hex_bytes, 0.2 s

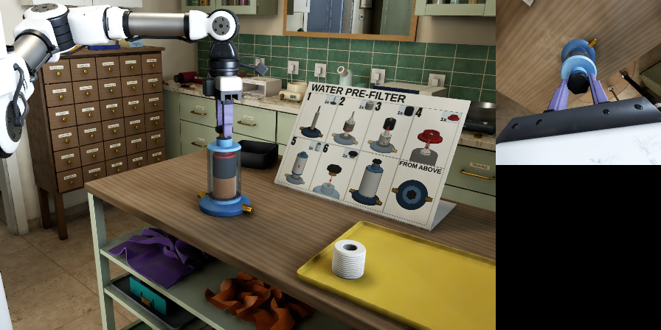R -50 241 969, 0 100 0, 33 0 -94, 37. Camera 1314, 0 32 95, 100 -1 0

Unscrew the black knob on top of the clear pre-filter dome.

7FF8008008067FE2DAFFC
